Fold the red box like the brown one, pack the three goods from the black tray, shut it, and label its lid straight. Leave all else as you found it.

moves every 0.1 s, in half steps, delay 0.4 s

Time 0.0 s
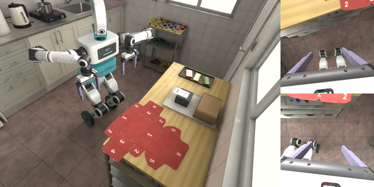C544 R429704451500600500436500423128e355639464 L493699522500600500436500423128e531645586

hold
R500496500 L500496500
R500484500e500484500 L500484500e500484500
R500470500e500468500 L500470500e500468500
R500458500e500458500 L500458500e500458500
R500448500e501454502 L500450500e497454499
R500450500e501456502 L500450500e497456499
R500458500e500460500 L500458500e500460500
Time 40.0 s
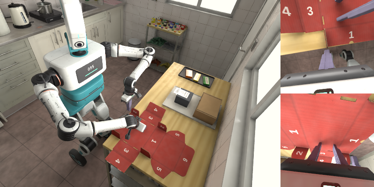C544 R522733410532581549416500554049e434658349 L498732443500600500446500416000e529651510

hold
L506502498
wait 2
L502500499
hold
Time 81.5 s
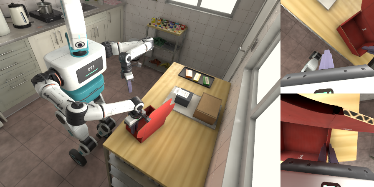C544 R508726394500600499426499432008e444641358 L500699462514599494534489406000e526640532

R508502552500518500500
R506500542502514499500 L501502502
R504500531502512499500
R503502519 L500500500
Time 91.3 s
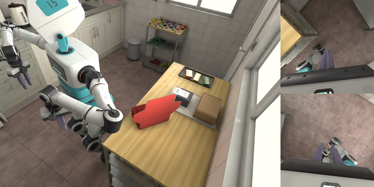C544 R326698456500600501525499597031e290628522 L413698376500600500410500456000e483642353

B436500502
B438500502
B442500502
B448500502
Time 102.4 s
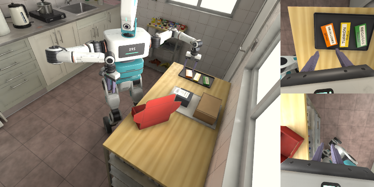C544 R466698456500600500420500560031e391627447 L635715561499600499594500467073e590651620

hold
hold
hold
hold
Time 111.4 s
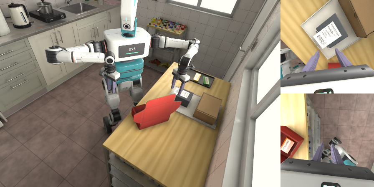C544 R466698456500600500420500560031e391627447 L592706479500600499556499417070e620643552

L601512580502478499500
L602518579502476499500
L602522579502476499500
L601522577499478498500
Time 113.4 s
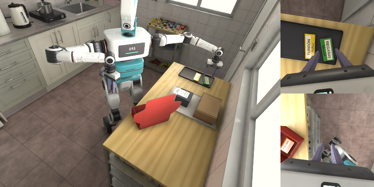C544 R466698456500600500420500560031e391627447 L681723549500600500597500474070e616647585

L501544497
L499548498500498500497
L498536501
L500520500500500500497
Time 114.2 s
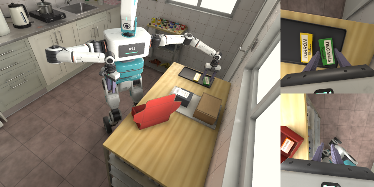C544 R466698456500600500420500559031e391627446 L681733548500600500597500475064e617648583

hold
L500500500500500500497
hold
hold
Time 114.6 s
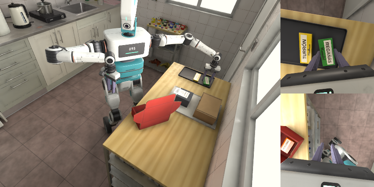C544 R466698456500600500420500560031e391627446 L681734548500600500597500475058e617648582

L500500500500500500497
hold
L501502502
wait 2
L501490502
L498476501
L492456496498502501500
L484440487500504500500
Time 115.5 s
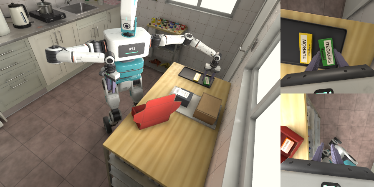C544 R465698456500600500420500560031e391627447 L681734548500600500597500475055e617648582

L460438469500510500500
L435442449500516500500
L417452435500520500500
L407462428501522502500
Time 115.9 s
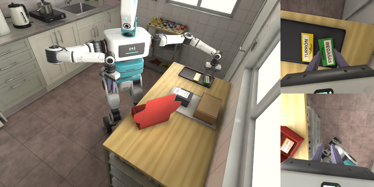C544 R466698456500600500420500560031e391627446 L680727548500600500596500474055e616647585

L402472424499522503500
L398476419499524503500
L397478420499524503500
L397480420499524503500
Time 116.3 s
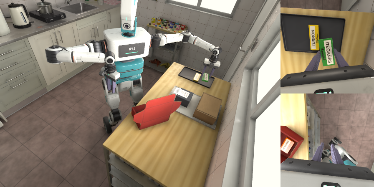C544 R466698456500600500420500560031e391627446 L668716538501600500593499463055e614646590

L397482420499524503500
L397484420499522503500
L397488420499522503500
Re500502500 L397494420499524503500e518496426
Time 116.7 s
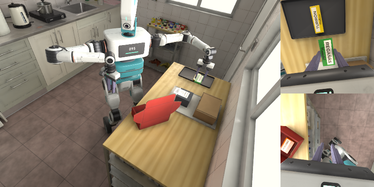C544 R466698456500600500420500560031e391627446 L646710521501600500585499447055e614646589

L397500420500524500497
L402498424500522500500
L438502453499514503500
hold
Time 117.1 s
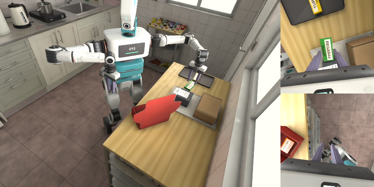C544 R466698456500600500420500560031e391627446 L623706503501600500574500433053e618647577

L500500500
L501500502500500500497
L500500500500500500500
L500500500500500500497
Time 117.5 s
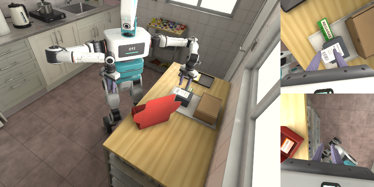C544 R465698455500600500420500560031e391627446 L604706488501600501563500423053e621646560

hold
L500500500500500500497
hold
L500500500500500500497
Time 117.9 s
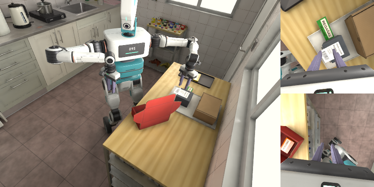C544 R466698456500600500420500560031e391627446 L604706488500600500563500422047e621646561

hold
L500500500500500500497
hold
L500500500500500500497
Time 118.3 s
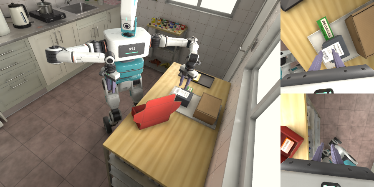C544 R466698456500600500420500560031e391627446 L604706488500600500563500422041e621646561

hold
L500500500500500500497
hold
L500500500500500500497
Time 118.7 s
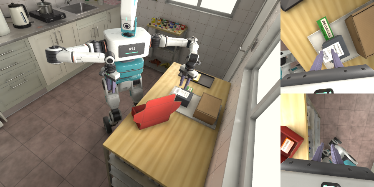C544 R466698456500600500420500560031e391627446 L604706488500600500563500422035e621646561

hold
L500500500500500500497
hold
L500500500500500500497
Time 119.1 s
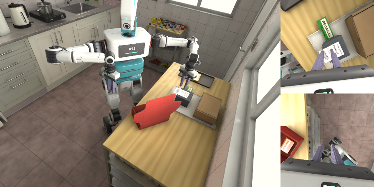C544 R466698456500600500420500560031e391627446 L604706488500600500563500422029e621646561

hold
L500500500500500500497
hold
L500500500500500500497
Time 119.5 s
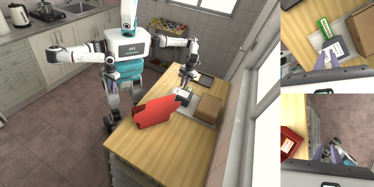C544 R466698456500600500420500560031e391627446 L604706488500600500563500422023e621646561

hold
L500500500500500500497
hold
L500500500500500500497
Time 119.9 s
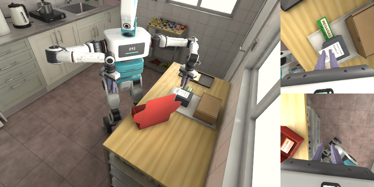C544 R466698456500600500420500560031e391627446 L604706488500600500563500422017e621646561

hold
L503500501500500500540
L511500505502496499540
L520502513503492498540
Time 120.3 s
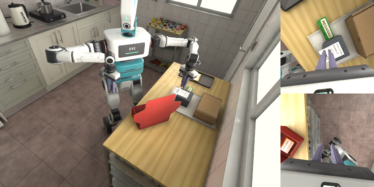C544 R466698456500600500420500560031e391627446 L604706488500600500563500422011e621646561

L534506523504486495540
L548508528506482494540
L551514531507480493540
L549520530509478492527
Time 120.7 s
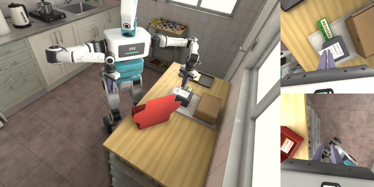C544 R466698456500600500420500560031e391627446 L605706488500600501564500423005e621646561

L542534527509478492500
L535546520508480494500
L525544512506484494500
L515534509504486495500
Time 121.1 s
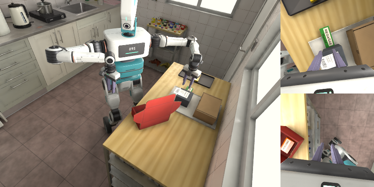C544 R466698456500600500420500560031e391627446 L614708494504600505573500432045e620646565

L509520506
hold
hold
hold
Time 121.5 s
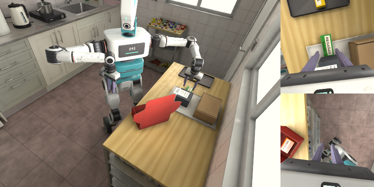C544 R466698456500600500420500560031e391627446 L622717499507599512583501444072e620648566

hold
L501512502498500501500
L502528503495500503497
L504542507493502504500
L504550507492502503500
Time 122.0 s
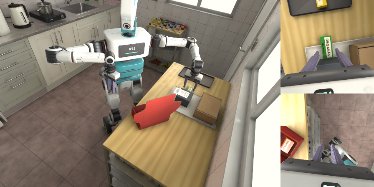C544 R466698456500600500420500560031e391627446 L623719500508599513585500447072e620649566

L501546504495502503500
L499532503
L502516499500500500497
L500506500
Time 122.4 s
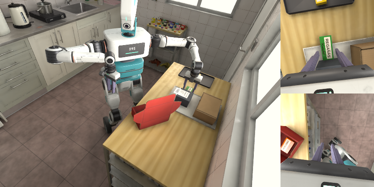C544 R466698456500600500420500559031e391627446 L623725500506599510584500446072e620650568

L500502500499500498497
hold
L500500500500500500497
hold
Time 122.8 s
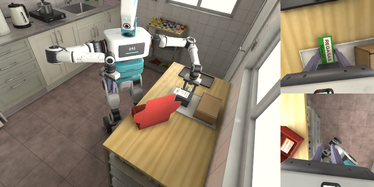C544 R466698456500600500420500560031e391627446 L624732501505600508584500445066e620651569

L500500500500500500497
hold
L500500500500500500497
hold
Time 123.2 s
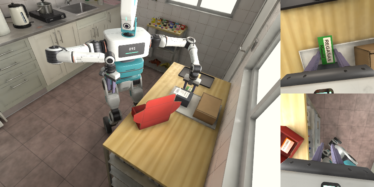C544 R466698456500600500420500560031e391627446 L624732501506600508584500445060e620651569

L500500500500500500497
L499494503500500500497
L501484504498500501497
L502466511498500501497
L502450521498500501497
L490436528495502503500
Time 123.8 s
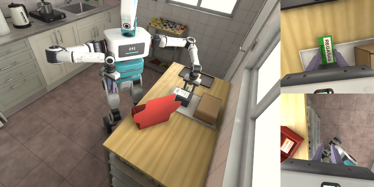C544 R466698456500600500420500560031e391627446 L624733501505600508584500445055e620651569

L478428532493504507497
L460430526493504507500
L446436516493504504500
L431450497497506502500
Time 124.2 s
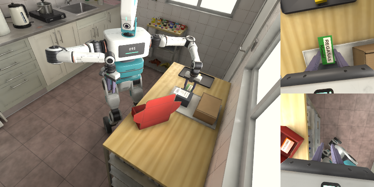C544 R466698456500600500420500560031e391627446 L624726504505600507584500445055e619649574

L422466477501508502500
L424482450501514502500
Re500500500 L429494429501522502500e520496407
L433500420501526502500
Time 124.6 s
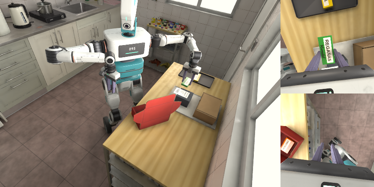C544 R466698456500600500420500560031e391627446 L616710509501600500582499443055e616646584

L435500416500528500500
L432502415500528500500
L432502415498526501500
L435502416498526501500
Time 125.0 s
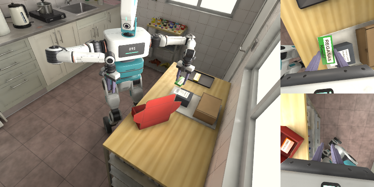C544 R466698456500600500420500560031e391627446 L599705499501600500575500434055e620646570

L435500416498528501500e475498397
L433502417498526501500e467496399
L430504419498522501500e457494406
L425508423498514501500
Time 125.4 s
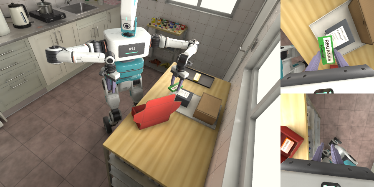C544 R466698456500600500420500560031e391627446 L584706480501600501560500420055e620646545

L423510426497506499500
L422514429
L420514430
L419514431498500501500
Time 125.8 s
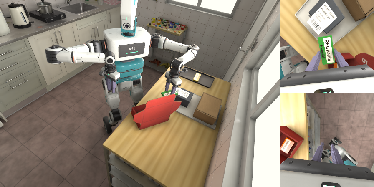C544 R466698456500600500420500560031e391627446 L569706462500600501543501410055e612646522

L420514433
L431522443
L443532454
L464548471
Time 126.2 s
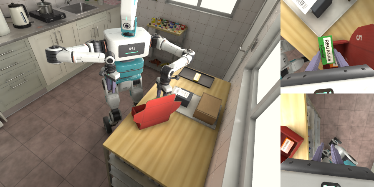C544 R466698456500600500420500560031e391627446 L552709446501600501541500409055e598647503

L481558486498500501511
L492560496
L499552498
L502534499
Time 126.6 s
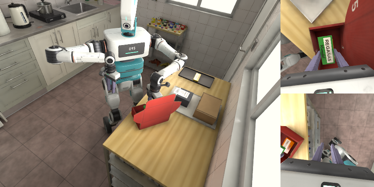C544 R466698456500600500420500560031e391627446 L536714433501600501540501408055e583649491

L503516501
L501506502
L500502500
hold
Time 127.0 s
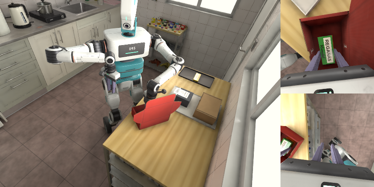C544 R466698456500600500420500559031e391627446 L533727431500600500540500408055e579655490

hold
hold
hold
L500482500
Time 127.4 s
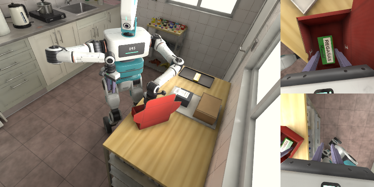C544 R466698456500600500420500560031e391627446 L533729431500600500540500408066e580656490

L501462502
L507438507
L518426517
L543432536
L569448557
L588464571
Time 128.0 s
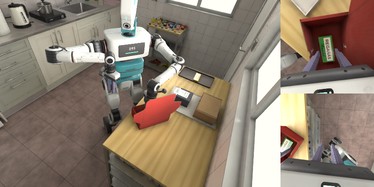C544 R466698456500600500420500560031e391627446 L534723431500600500540500408066e580654490

L596480580
L600488583
L601492584502498499500
L597496589502494499500
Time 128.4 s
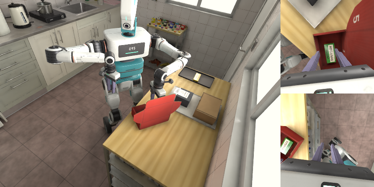C544 R466698456500600500420500560031e391627446 L545709441500600499540499408066e591647497

L594498591503490501500
L592500592503486501500
L590502596502484499500
L590502596502482499500
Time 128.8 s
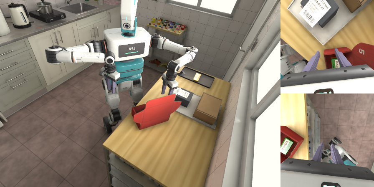C544 R466698456500600500420500560031e391627446 L570706462500600499542499409066e613646524

L589500595503482501500
L589500595503482501500
L589504595502482499500
L589508595502482499500
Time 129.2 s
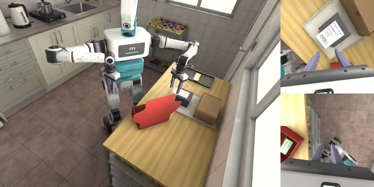C544 R466698456500600500420500560031e391627446 L587706480500600499551499414066e620647544

L589512595502482499500
L588518593502482499500
L586522594502482499500e466498583
L586524594502482499500e465502571
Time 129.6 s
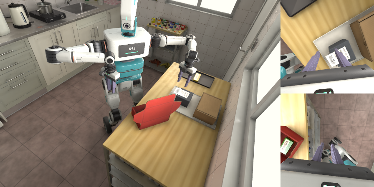C544 R466698456500600500420500560031e391627446 L607707501500600499563499422066e619647573

L588522593502482499500e466502558
L589522592502484499500
L588524593502484499500
L587526591500482500500
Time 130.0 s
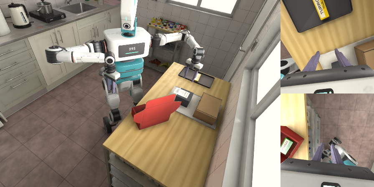C544 R466698456500600500420500560031e391627446 L626711523500600500573500432066e612645594

L583528589499482498500
L575530580501484497500e494502509
L562528565502486499500e502508499
L539520537
